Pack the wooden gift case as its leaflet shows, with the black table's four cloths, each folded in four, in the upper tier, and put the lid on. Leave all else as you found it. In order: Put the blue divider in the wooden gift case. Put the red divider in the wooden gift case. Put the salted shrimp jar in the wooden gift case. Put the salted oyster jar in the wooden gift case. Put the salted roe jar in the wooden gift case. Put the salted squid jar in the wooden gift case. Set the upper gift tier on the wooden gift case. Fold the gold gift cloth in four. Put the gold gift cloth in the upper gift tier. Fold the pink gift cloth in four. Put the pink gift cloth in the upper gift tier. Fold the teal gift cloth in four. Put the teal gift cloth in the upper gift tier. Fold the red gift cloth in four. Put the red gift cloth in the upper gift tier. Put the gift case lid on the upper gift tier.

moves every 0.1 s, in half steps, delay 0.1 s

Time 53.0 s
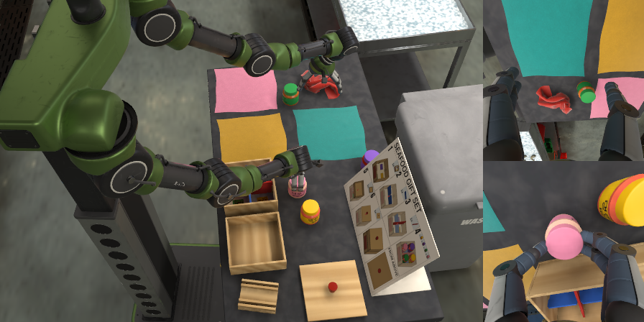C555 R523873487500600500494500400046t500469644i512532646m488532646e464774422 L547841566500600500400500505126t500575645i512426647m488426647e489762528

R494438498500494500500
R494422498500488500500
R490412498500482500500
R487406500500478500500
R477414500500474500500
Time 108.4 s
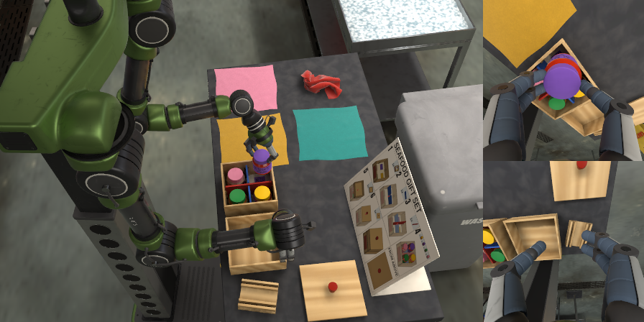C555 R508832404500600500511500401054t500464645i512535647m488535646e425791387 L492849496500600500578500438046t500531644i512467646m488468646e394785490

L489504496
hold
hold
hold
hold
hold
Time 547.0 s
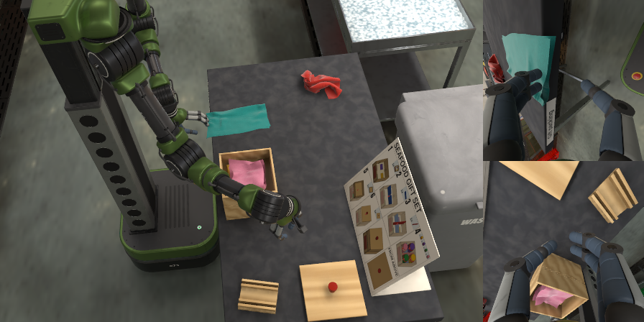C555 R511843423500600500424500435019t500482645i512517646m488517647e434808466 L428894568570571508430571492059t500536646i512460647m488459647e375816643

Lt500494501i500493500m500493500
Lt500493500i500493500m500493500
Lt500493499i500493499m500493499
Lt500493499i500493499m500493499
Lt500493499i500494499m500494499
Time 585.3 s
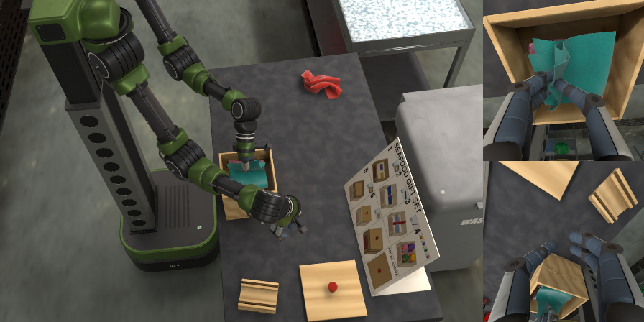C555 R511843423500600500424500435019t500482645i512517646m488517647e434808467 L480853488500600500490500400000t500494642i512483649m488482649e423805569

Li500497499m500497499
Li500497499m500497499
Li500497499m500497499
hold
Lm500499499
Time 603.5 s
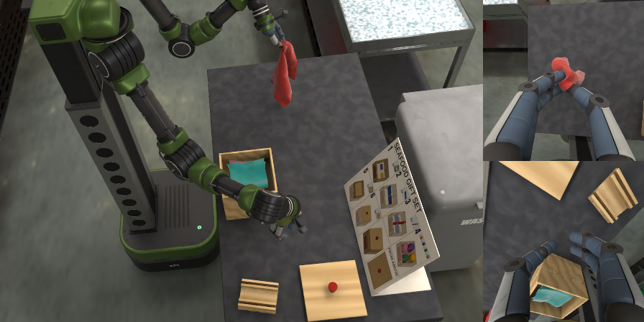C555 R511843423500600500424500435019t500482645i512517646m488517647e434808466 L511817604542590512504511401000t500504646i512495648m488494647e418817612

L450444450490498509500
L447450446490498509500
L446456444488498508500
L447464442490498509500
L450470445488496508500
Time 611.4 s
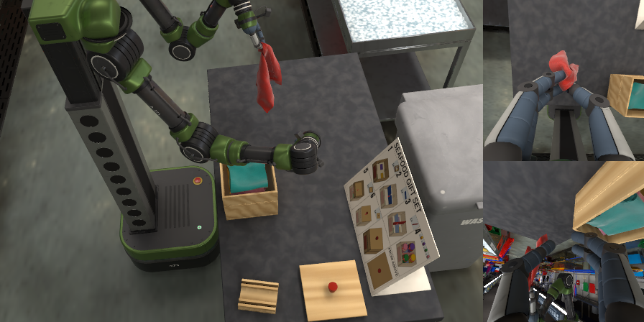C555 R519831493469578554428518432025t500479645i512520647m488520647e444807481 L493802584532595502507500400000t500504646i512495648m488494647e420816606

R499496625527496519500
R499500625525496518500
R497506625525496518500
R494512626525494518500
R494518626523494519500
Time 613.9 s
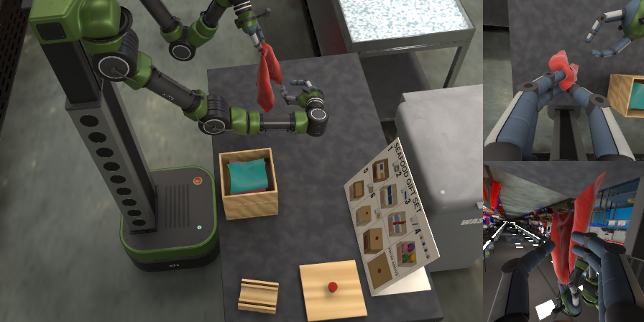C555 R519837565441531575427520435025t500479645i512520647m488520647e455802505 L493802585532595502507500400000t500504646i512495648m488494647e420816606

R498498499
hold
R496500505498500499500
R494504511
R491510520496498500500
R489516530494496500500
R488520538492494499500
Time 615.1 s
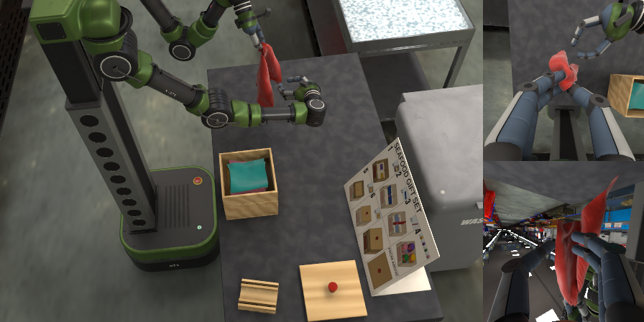C555 R516843575438537569430513430025t500479645i512520647m488520647e456800510 L493802585532595502507500400000t500504646i512495648m488494647e420816606

R490514528491496501500
R493508519
R495504509
hold
hold
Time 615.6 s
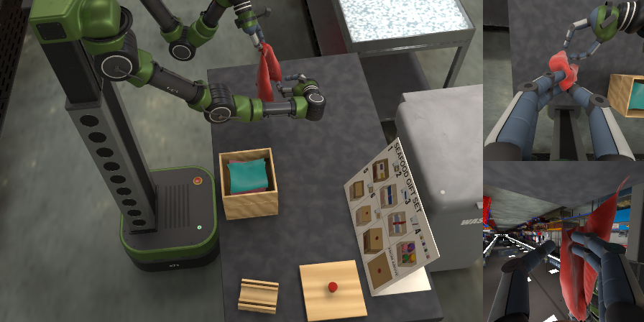C555 R515846580436539566431510428025t500479645i512520647m488520647e458798513 L493802585532595502507500400000t500504646i512495648m488494647e420816606

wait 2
R495498502
R492500504
R488504508
R485506512
R482508515
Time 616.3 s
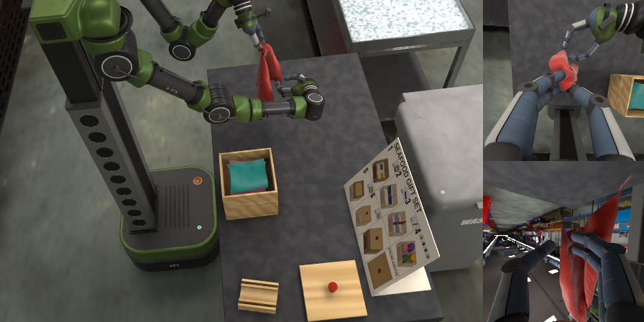C555 R514847581436539566431510428025t500479645i512520647m488520647e457799513 L493802585532595502507500400000t500504646i512495648m488494647e420816606

R482508515
R482508515
R484506513
R485506512
R488504508
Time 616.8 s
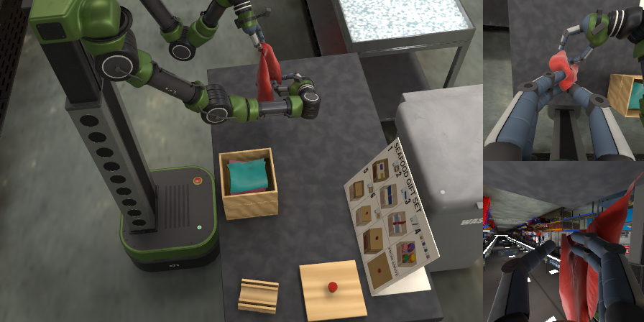C555 R511849584436539566431510428025t500479645i512520647m488520647e455801515 L493802585532595502507500400000t500504646i512495648m488494647e420816606

hold
hold
hold
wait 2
Rt500504500i500495500m500494500
hold
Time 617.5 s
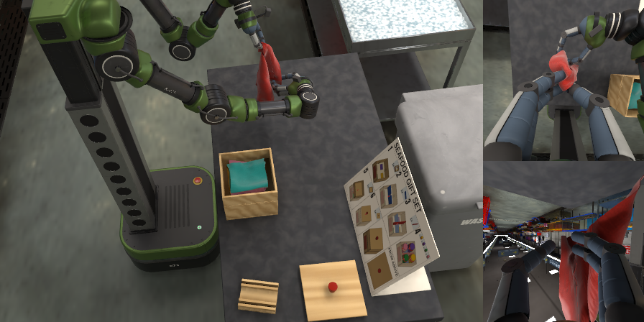C555 R510850585436539566431510428024t500479645i512520647m488520647e454801515 L493802585532595502507500400000t500504646i512495648m488494647e420816606

Rt500504500i500495500m500494500
Rt500504500i500495500m500494500
Rt500504500i500495500m500494500
Rt500504500i500495500m500494499
Rt500504500i500495500m500494499
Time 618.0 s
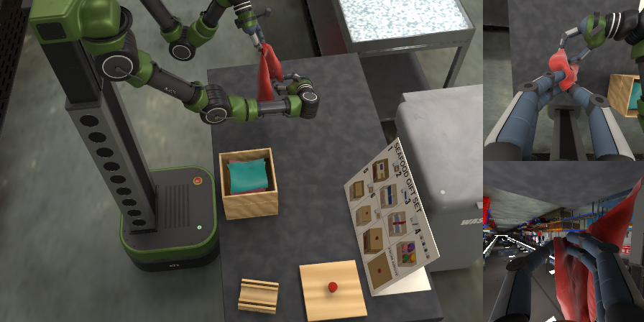C555 R510850585436539566431510428009t500485645i512512647m488511647e454801515 L493802585532595502507500400000t500504646i512495648m488494647e420816606

Rt500504500i500495500m500494500
Rt500504500i500495500
Rt500504500i500495500m500495500
Rt500504500i500495500m500495500
Rt500504500i500494500
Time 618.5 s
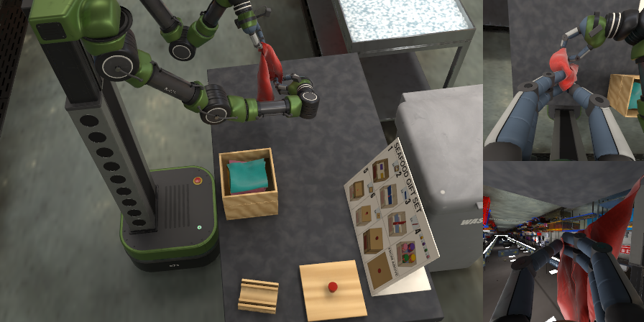C555 R510850585436539566431510428000t500491645i512505647m488504647e454801515 L493802585532595502507500400000t500504646i512495648m488494647e420816606

Rt500505500
Rt500506500
Rt500504498i500496498m500495498
Rt500509496i500491496m500491496
Rt500514493i500487494m500487494
Rt500516492i500487493m500486493
Ri500488494
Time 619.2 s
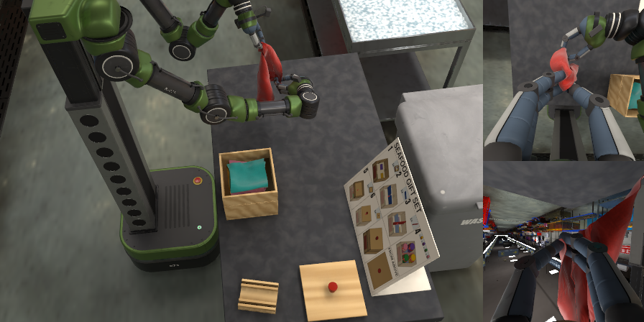C555 R510850585436539566431510428000t500493646i512502647m488503648e454801515 L493802585532595502507500400000t500504646i512495648m488494647e420816606

Ri500488494
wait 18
R496494499499498497500 L492502499
R496492500496496494500 L484506498499498502500
R494484500492492488500 L469514497500496504500
R491480501489486483500 L455520494500496504500
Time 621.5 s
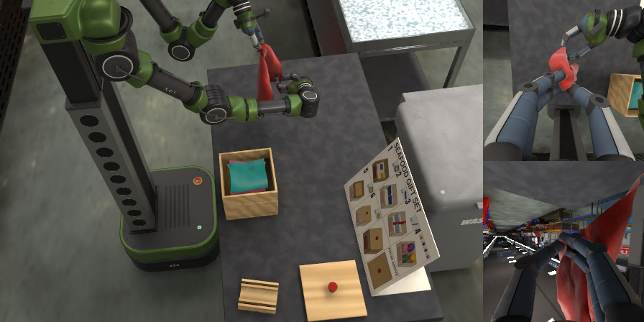C555 R510849585436540565432510427000t500493646i512502647m488502647e454802515 L492802585531595502507499400000t500504646i512495648m488494647e419816606

R489474500487482478500 L444528494500494504500
R487472500485480477500 L439530492500494504500
R487470500484480475500 L439532492500494506500
R487470501486480476500 L439534492500494506500
R487472501486480476500 L443532492498496506500
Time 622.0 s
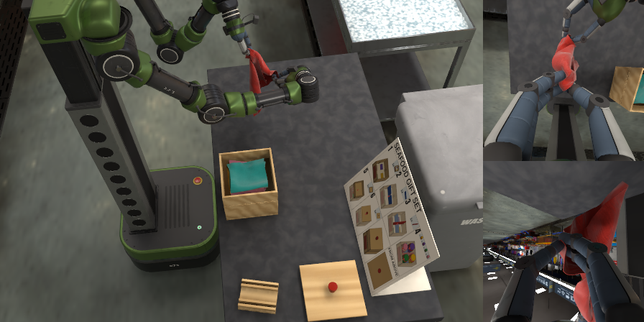C555 R508844585436558551444511418000t500493646i512502647m488502647e452803517 L480809584527596503512500401000t500504646i512495648m488494647e408820607

R487472501486480476500 L445530493498496506500
R487472501486480474500 L450526492500498506500
R485472501486478474500 L453524493499498508500
R483474500486478474500 L457522495499500508500
R483474500486478474500 L458522493497500508500
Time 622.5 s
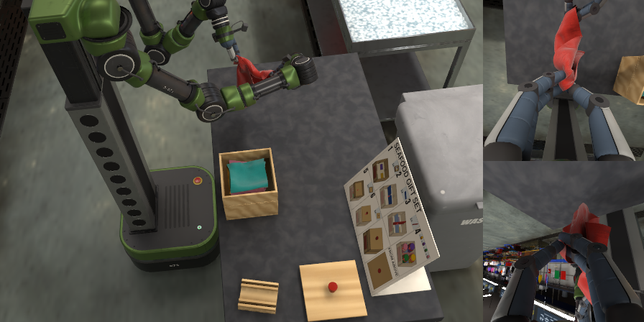C555 R506839585442572537458511410000t500493646i512501647m488502648e450804519 L470815583523597503514500401000t500504646i512495648m488494647e395822608

R483476500488480474500 L458522493499500508500
R482474502488480474500 L458522493499500508500
R480474501489480472500 L457522495499500508500
R481474499489480472500 L457522495499500508500
R481476499491480473500 L459522496499500508500
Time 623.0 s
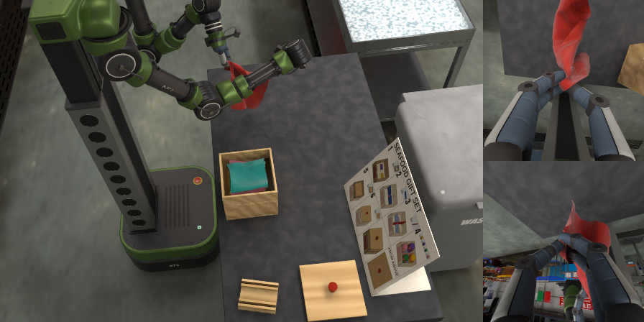C555 R503834585454587519476509403000t500493646i512501647m488502648e447805522 L461820581517599502514500401000t500503646i512495648m488494647e387823610

R481478499491480473500 L460520494499500508500
R478480501491480471500 L462520494497502508500
R477480500493480472500 L462520492497502509500
R473482499493482472500 L463520495498504510500
R474482497495482473500 L463520495498502510500
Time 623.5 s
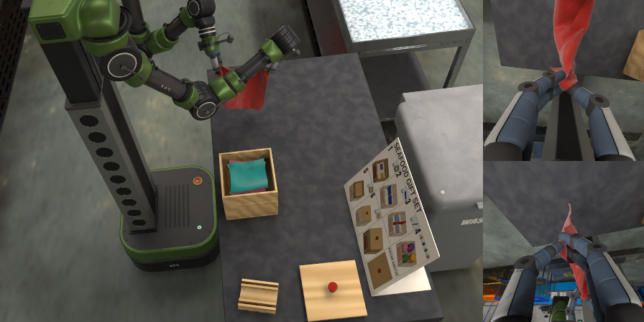C555 R499830585471596508492505401000t500493646i512501647m488502648e442807525 L453825581511599501513499401000t500503646i512495648m488494647e378822611

R474484497495482473500 L463518495498504510500
R474484497495482473500 L464518493498502510500
R475484497495482473500 L464518493498502510500
R476486495497484473500 L468516495498502510500
R482488498499488480500 L474512497499502508500
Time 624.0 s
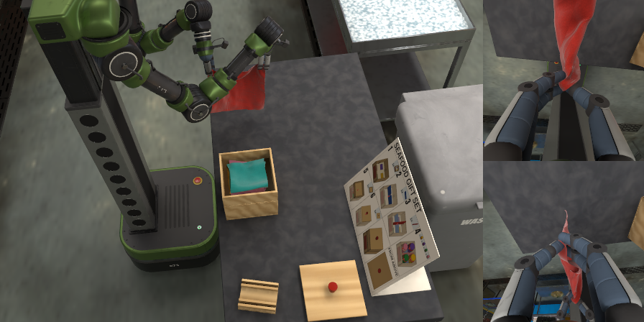C555 R495827585489599502504502400000t500493646i512501647m488502648e436810525 L446828580504600500511500401000t500503646i512495648m488494647e372822613

R486492497499492487500 L482508498
R492494497498496493500
R496496499500498496500t500514493 L494502498
hold
hold
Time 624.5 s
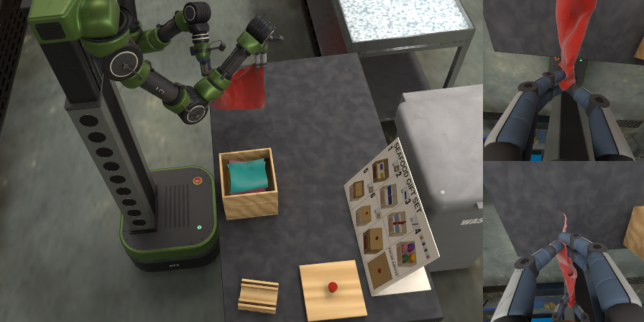C555 R493826584500600500510500401000t500493646i512501647m488502648e432812525 L442830580501600500510500401000t500503646i512495648m488494647e369821614

hold
hold
L499500497
L500500496
hold
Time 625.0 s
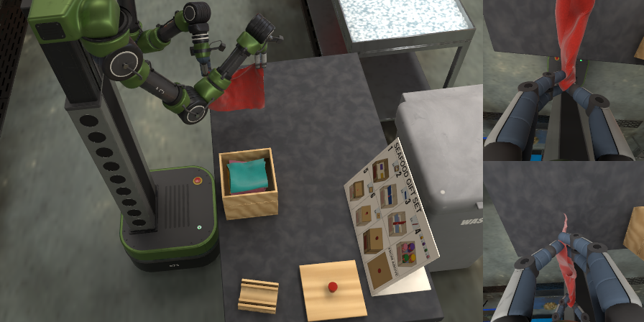C555 R493826584500600500510500401000t500493646i512501647m488502648e432812525 L442830580501600500510500401000t500503646i512495648m488495647e369821614

L497498497
hold
hold
hold
hold
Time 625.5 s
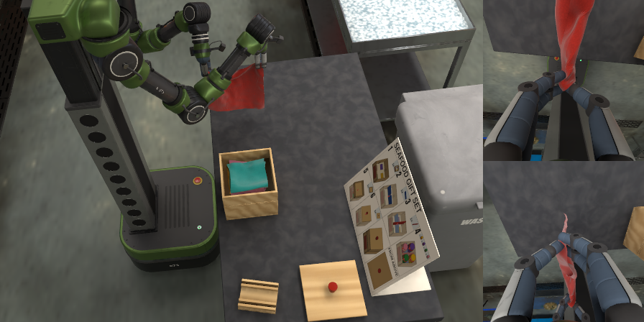C555 R493826584500600500510500401000t500493646i512501647m488502648e432812525 L442830579501600500510500401000t500503646i512495648m488495647e369821614

hold
hold
hold
hold
hold
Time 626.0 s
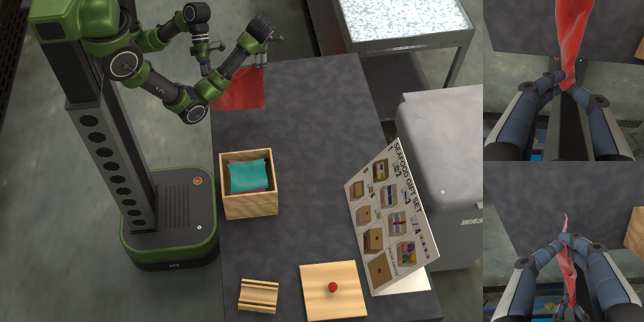C555 R493826584500600500510500401000t500493646i512501647m488502648e432812525 L442830579501600500510500401000t500503646i512495648m488495647e369821614

hold
hold
hold
hold
R498494499 L503502499501500496500
R499486497 L509504499501500492500
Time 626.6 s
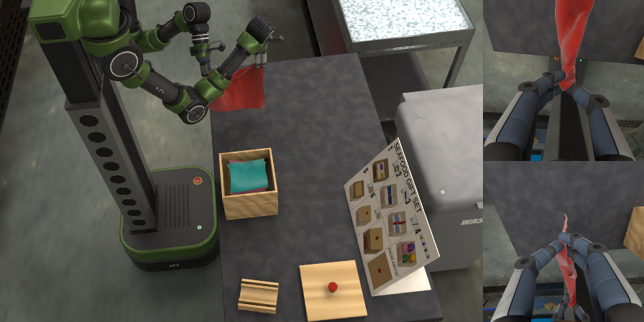C555 R493826584500600500510500401000t500493646i512501647m488502648e432812525 L442830579501600500510500401000t500503646i512495648m488495647e369821614

R501474498 L521508501502500484500
R503462499 L528512504503500475500
R504454500 L537516503505500468500
R504450500 L541520504505500463500
R504452500 L545524504506500462500
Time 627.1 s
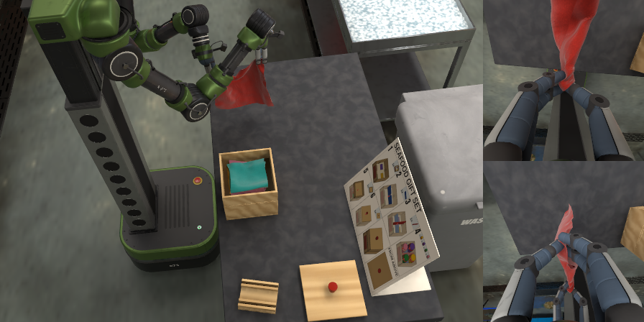C555 R493819584500600500510500401000t500493646i512501647m488502648e435810526 L448833580516599501510500401000t500503646i512495648m488494647e366820615

R504452500 L547526507504500459500
R503456499 L547530505504500459500
R503458499 L545532506506500460500
R501462498 L543532505506500462500
R503464499 L541528504504500465500
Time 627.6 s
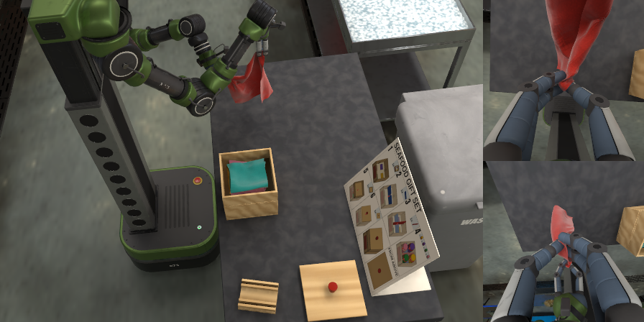C555 R494811584500600500510500401000t500493646i512501647m488502648e439807529 L458838581540591504510500401000t500503646i512495648m488494647e356818618

R501472498 L531522503504500472500
R501480498 L521516501503500480500
L510508502
R498494499
hold
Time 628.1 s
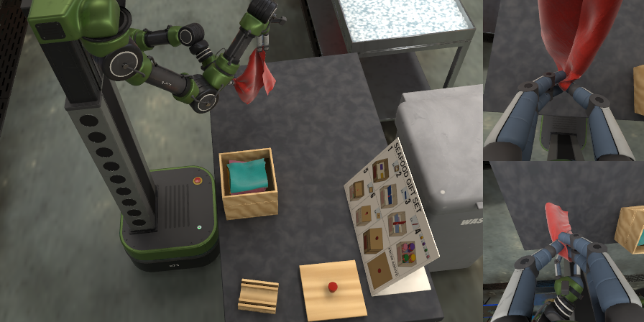C555 R495805585500600500510500401000t500493646i512501647m488502648e442805530 L465843582557582506510500401000t500503646i512496648m488494647e351816620

hold
hold
hold
L499500497
Lt500490494i500509495m500508496
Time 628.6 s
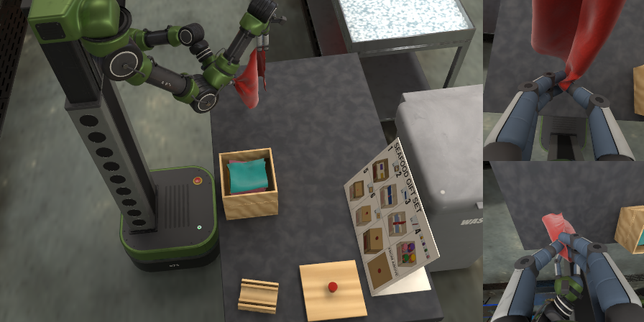C555 R495805585500600500510500401000t500493646i512501647m488502648e442805531 L465843582557582506510500401000t500503646i512496648m488494647e351816620

Lt500504498i500497498m500497498
Lt500515499i500486499m500488499
Lt500517500i500485499m500486500
Lt500515501i500486500m500487501
Lt500507500i500493500m500494500
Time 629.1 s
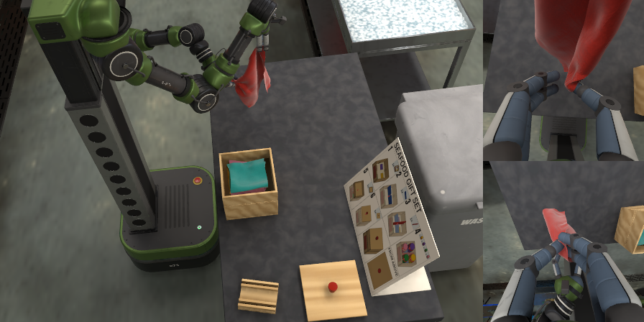C555 R495805585500600500510500401000t500493646i512501647m488502648e442805531 L465843582557582506510500401016t500518645i512484646m488484646e351816620

Lt500502500i500498500m500498500
hold
hold
hold
hold
